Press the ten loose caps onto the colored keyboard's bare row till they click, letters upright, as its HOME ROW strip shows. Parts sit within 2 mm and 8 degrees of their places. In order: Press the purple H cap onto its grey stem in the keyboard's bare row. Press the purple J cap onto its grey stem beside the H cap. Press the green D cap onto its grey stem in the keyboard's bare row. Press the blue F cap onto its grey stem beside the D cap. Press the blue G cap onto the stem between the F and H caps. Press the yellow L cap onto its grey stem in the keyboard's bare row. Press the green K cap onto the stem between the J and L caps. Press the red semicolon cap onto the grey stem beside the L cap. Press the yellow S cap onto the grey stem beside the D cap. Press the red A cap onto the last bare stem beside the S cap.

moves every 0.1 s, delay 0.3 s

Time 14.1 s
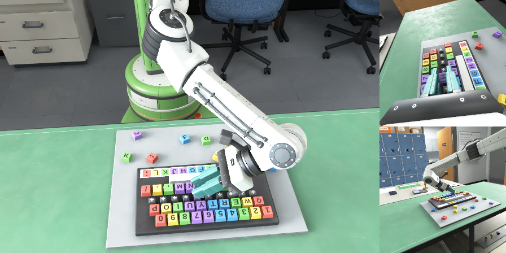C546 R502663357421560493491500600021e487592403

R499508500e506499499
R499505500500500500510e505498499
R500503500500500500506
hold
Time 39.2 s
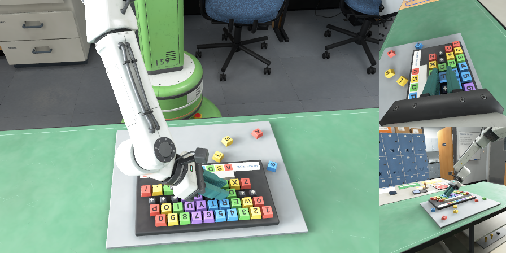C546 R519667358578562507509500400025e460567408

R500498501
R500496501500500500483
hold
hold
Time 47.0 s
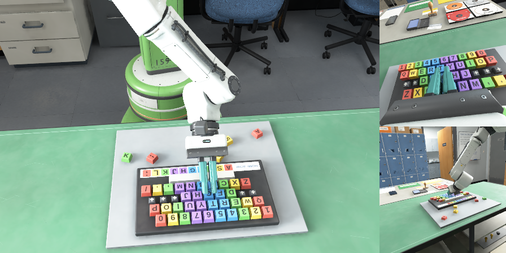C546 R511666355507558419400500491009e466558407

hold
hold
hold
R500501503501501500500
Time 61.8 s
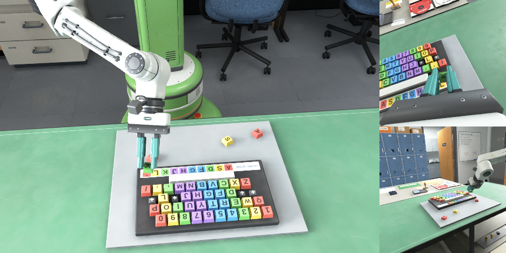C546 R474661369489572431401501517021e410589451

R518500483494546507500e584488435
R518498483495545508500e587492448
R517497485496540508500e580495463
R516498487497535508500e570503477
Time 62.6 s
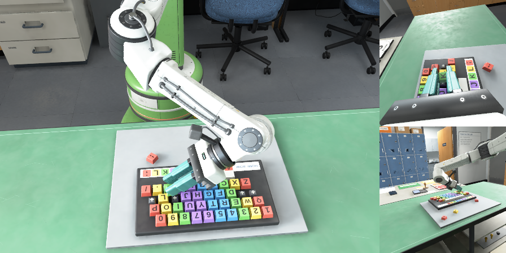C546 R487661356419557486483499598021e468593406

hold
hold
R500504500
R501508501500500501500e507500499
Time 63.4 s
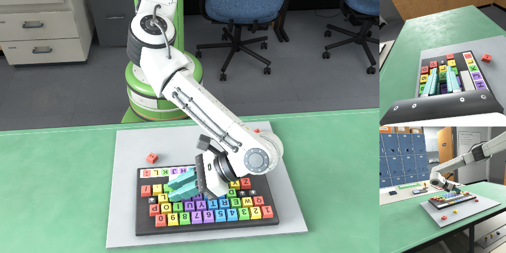C546 R489665356416555493491500600021e478596405

hold
R499499500
R500498500
R500496500500500499483e501493498
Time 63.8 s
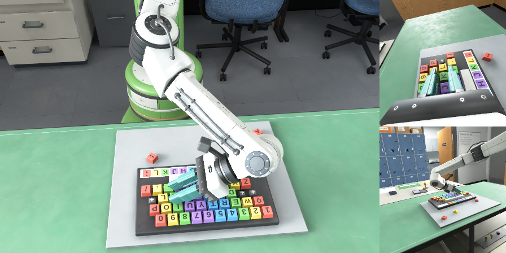C546 R489666355416554493491500600031e480595405

hold
hold
hold
hold
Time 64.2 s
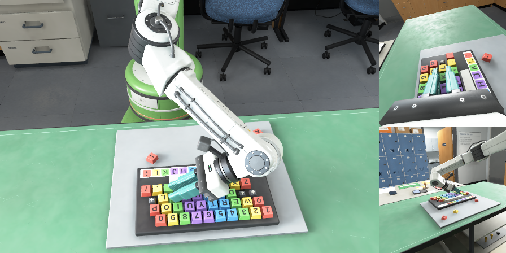C546 R488665355417555493491500600014e480594404

R500503501
R500505501e504500499
R500506501e505498499
R500505501e504498499
R500505501
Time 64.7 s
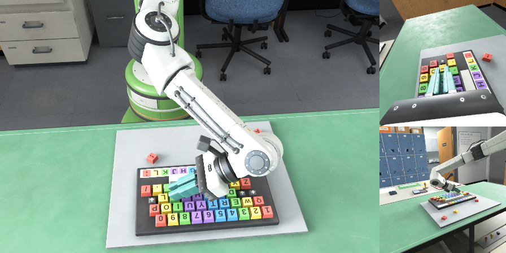C546 R489666355417555493491500600010e480594404

hold
hold
R499500502
R497494506500502499523e495490499
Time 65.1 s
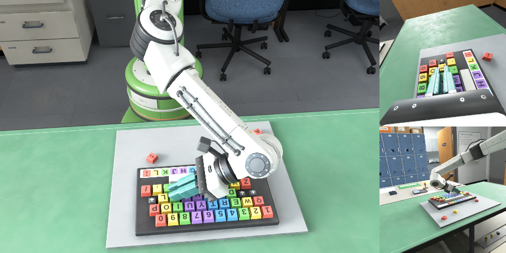C546 R489667356416554493491500600010e482592404

R488486522500511497500e484480499
R480482540500520494500e471472501
R472488556499529492500e457473506
R469498565498533491500e450477511
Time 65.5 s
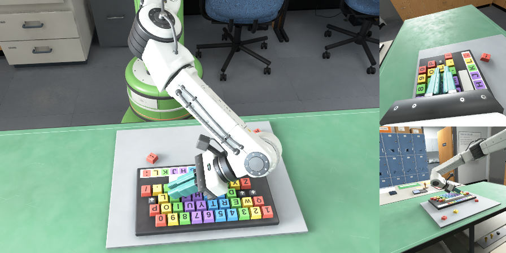C546 R488666357417555494492500600010e481591404

R471510562498532492500e448492516
R477518551498527493500e455506517
R487520531499517496500e471513513
R494515514
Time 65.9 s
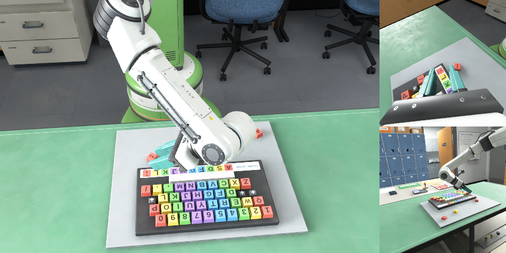C546 R476662381428564525533501594033e465580406

R499508504
R499502501500501500500
R500500500
hold
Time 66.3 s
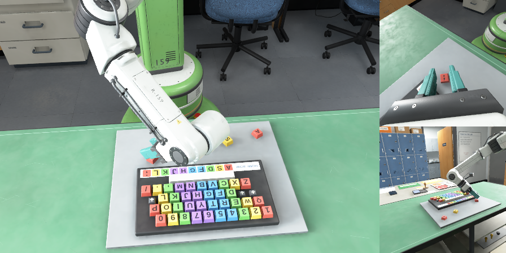C546 R471669392437568537551500586033e453584411

hold
R500507500
R500514500500501500482
R500512500
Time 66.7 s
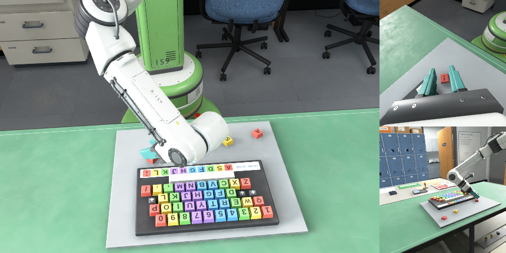C546 R471669392437568538552500585033e452584411

hold
hold
hold
hold
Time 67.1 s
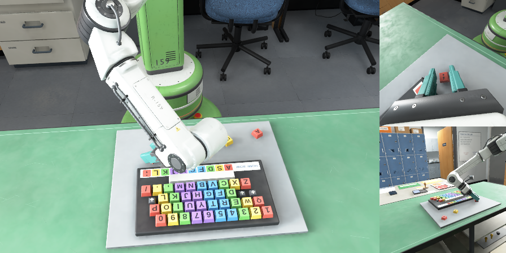C546 R471673392438568539553500585032e453587411

R500499500500499500500
R500495497500496500500
R501490493500490500500
R501480485500477500500
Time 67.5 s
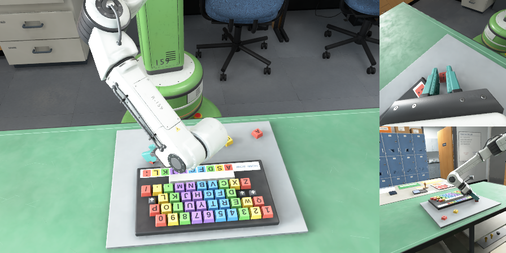C546 R471673392438568538553500585021e453587411

R501472478500465500500
R501474473500458500500
R502482471500455500500
R503491470500454500500
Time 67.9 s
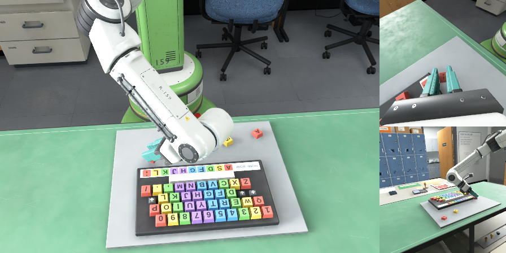C546 R472668387431568523531500595021e455582410

R504497471500454500500e488481507
R504499471500455500500e477487512
R504499471500455500500
R505499472500454500500
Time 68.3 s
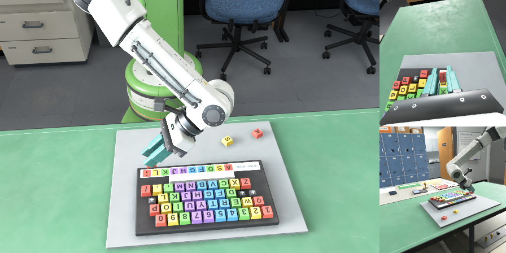C546 R472661376429568482475500597021e455567410

R506500473500454499500e470483521
R506500474500455499500e459493528
R505500475500456499500e452504534
R504500480500463499500e459509531
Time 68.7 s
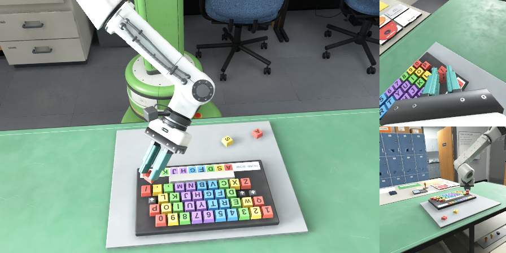C546 R475661363460568439416499554021e447560415

R502500485499473499500e470512524
R502503491499485499500e482514514
R500507496e490514507
Re495510503
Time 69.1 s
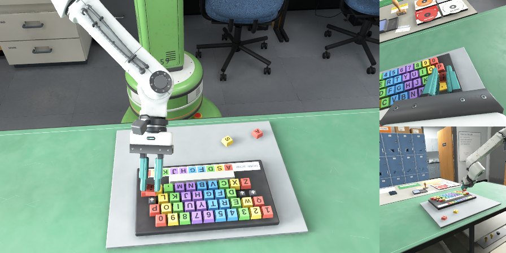C546 R477661354500569427400499500021e430560426

R499502499500500500500
hold
hold
hold
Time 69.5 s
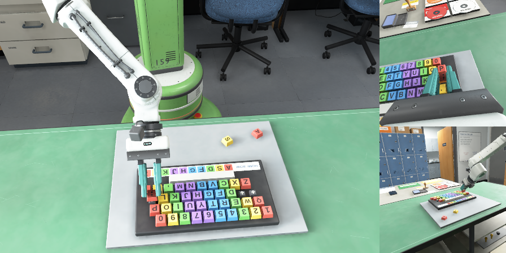C546 R477663352507568427400500491021e425565430

R500504500
R500508500e496515502
R500508500e494518504
R499505500500500500510e494513505
R500502500500500500506
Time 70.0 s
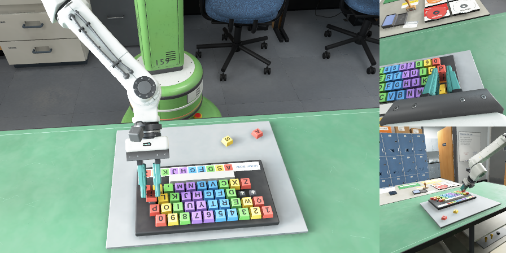C546 R477664352507568427400500491021e425565430

hold
hold
hold
R500499500e498502502
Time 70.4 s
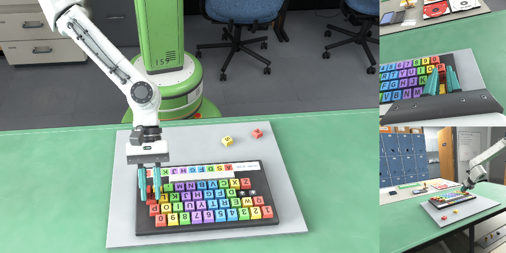C546 R477667352507568427400500491021e423571432

R500497500500500500483e496504504
hold
hold
hold
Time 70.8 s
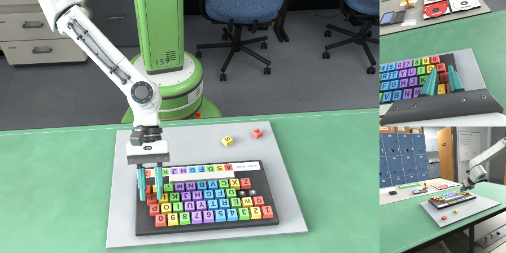C546 R477667352507568427400500491027e423571432

hold
R500502501
R500505501
R500506501
R500506501
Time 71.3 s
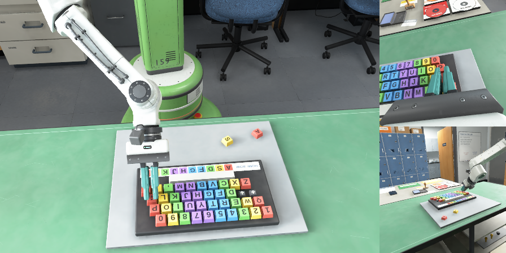C546 R477666352507568427400500491009e422572433

R500506501
hold
hold
R500502502
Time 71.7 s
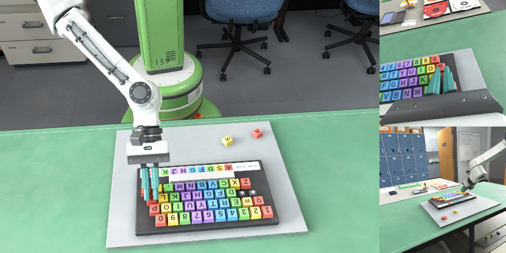C546 R477667352507568427400500491009e422574433

R502497504501499500524
R511489512501497500500
R522482522501494500500e500484501
R534486534501490500500e500486501
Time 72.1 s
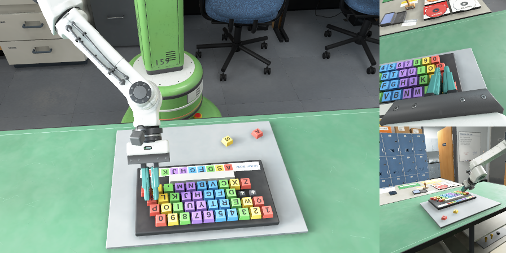C546 R477667352507568427400500491009e421574433

R542493543501487500500e501497500
R546498548501486500500e501507499
R547499548501486500500e497519502
R548500548501485500500
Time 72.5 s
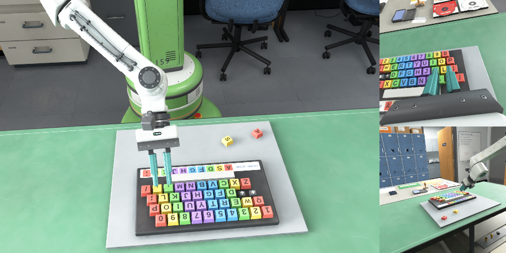C546 R486662361513569428402500482024e421569434

R547501548501486500500
R547501548501486500500e506530495
R545504547501486500500e507535495
R537512539500488500500e508541498
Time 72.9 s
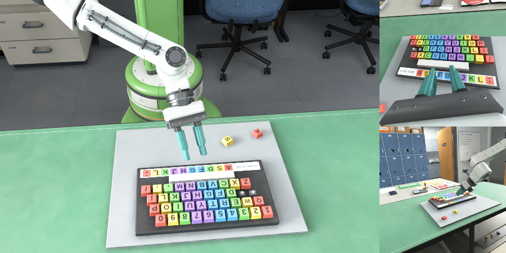C546 R505662381527570434407500463033e420575434

R528520529500491501500e506549505
R516518516e502541509
R506512506e499526510
R500506501
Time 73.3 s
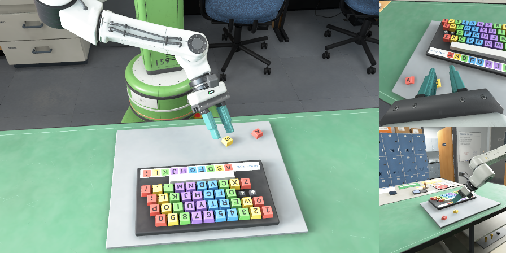C546 R523664400539570440416500445033e423589432

hold
R500500500
hold
hold
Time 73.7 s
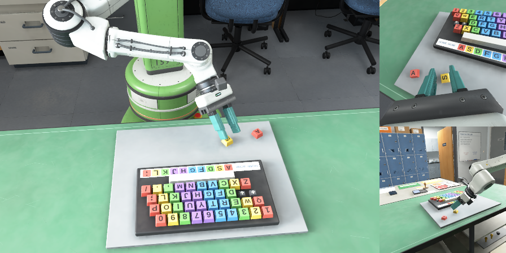C546 R527669404541571442418500442033e424601436

R499507500
R499514500500500500482e498515509
R499511500e498515510
R500504500
hold
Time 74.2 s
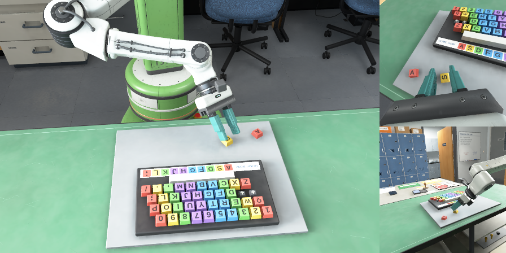C546 R527672404541571442418500442033e424602436

hold
hold
R500499501
R500496500500500499494
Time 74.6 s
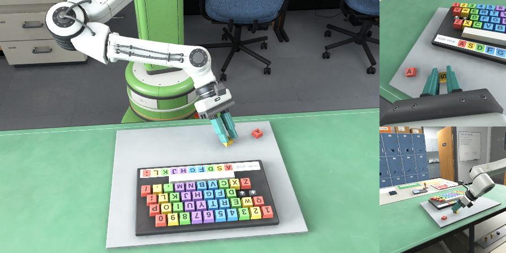C546 R527673404541571442418500442020e423606438

R500490498500502500500
R500480492500510500500
R501473484500519500500e515514490
R501475474500531500500e532529482
R500482467500540500500e549536474
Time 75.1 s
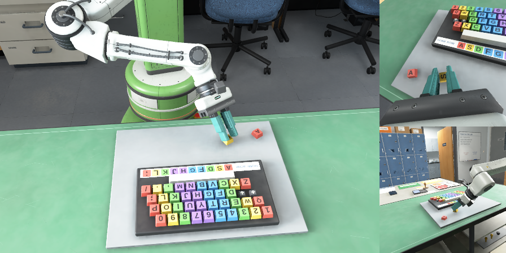C546 R527672404540571442418500443020e423605438

R499491465500545500500e561521462
R499497465500546501500e567496451
R500499465499546501500e568480451
R500499466499546501500e566475459
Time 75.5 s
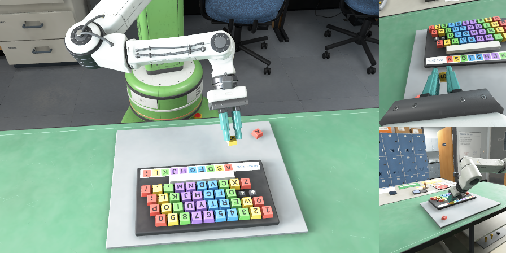C546 R527662394515571431402501480020e435615432

R501499467500546500500e563472467
R501499468500545500500e559472475
R501499470500542500500e555475482
R502499472499539500500e549481489
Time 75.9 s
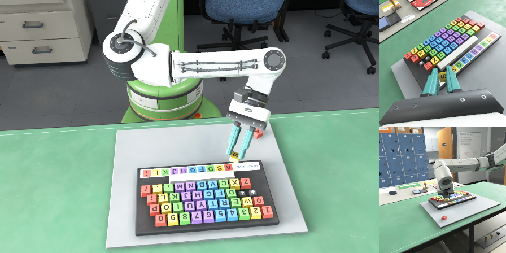C546 R527662378464571440414500552020e462610413

R501499474499536500500e545487494
R501500476500533500500e544492498
R501502481500527499500e539495500
R500505488500516500500e525498502
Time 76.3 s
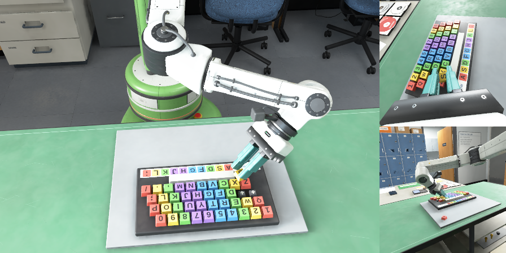C546 R528662367438571467453500588020e486600405

R499506495499507500500e512500501
R499504498
hold
hold
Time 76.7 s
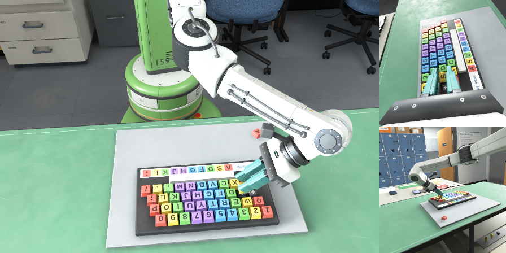C546 R528663359430571494490499600020e502598405

hold
R500504501
R500508501
R500508501e505499500
R500505500500500500510e504496500
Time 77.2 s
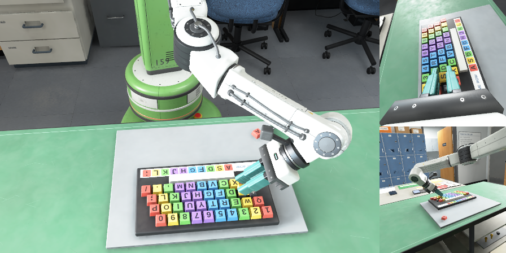C546 R528663359430571494491500600020e502598405

R500502500500500500507
hold
hold
hold
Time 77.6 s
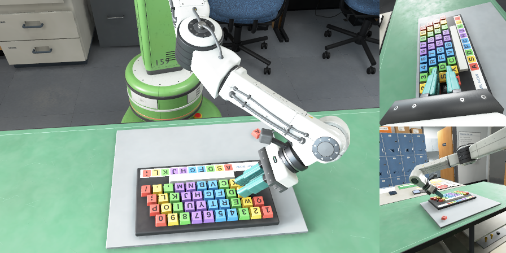C546 R528666359430571494491500600020e504598405

hold
hold
R500498500
R500497500500500500482
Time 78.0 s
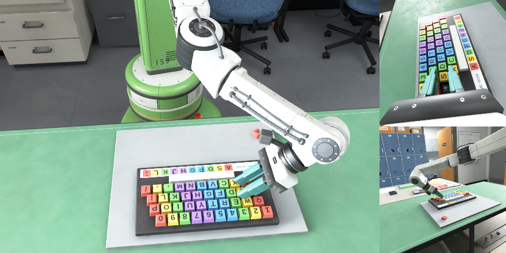C546 R528667359430571494491500600027e504598406

Re500495499
hold
hold
hold
R500502500
